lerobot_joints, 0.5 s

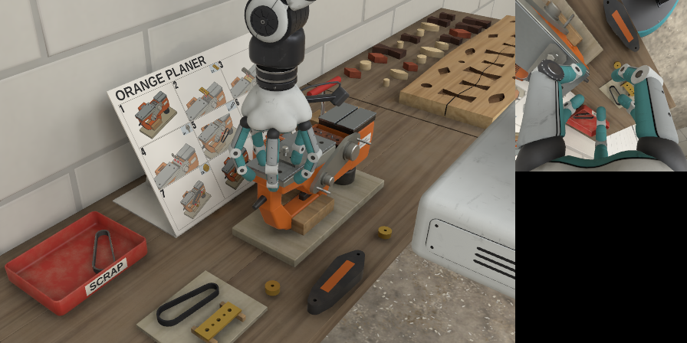R joints -10 21 129 -1 30 -76, 454 66 212, 0 -1 -100, 7 100 -1, 69, tips 0 -49 147, 37 -12 147, 22 31 147, -24 33 147, -37 -12 147. Torso joints 811. Base. Camera -1 673 698, 53 -65 -54, -78 -63 0
{"j1.pos": -9.6, "j2.pos": 21.0, "j3.pos": 128.9, "j4.pos": -0.7, "j5.pos": 30.2, "j6.pos": -75.6, "grip.pos": 44, "thumb_x.pos": 0.0, "thumb_y.pos": -49.5, "thumb_z.pos": 147.1, "index_x.pos": 36.9, "index_y.pos": -11.9, "index_z.pos": 146.9, "middle_x.pos": 22.2, "middle_y.pos": 30.8, "middle_z.pos": 147.0, "ring_x.pos": -23.8, "ring_y.pos": 32.9, "ring_z.pos": 147.2, "little_x.pos": -36.5, "little_y.pos": -11.7, "little_z.pos": 146.8, "t1.pos": 811.4, "forward.pos": 0.0, "left.pos": 0.0, "turn_left.pos": 0.0}

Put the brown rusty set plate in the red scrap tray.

{"j1.pos": -13.1, "j2.pos": 26.9, "j3.pos": 130.0, "j4.pos": -0.6, "j5.pos": 23.0, "j6.pos": -71.4, "grip.pos": 25, "thumb_x.pos": 0.0, "thumb_y.pos": -27.9, "thumb_z.pos": 147.1, "index_x.pos": 25.6, "index_y.pos": -8.6, "index_z.pos": 147.1, "middle_x.pos": 15.5, "middle_y.pos": 22.1, "middle_z.pos": 147.0, "ring_x.pos": -15.7, "ring_y.pos": 22.0, "ring_z.pos": 147.3, "little_x.pos": -25.6, "little_y.pos": -8.5, "little_z.pos": 147.0, "t1.pos": 811.4, "forward.pos": 0.0, "left.pos": 0.1, "turn_left.pos": 0.0}
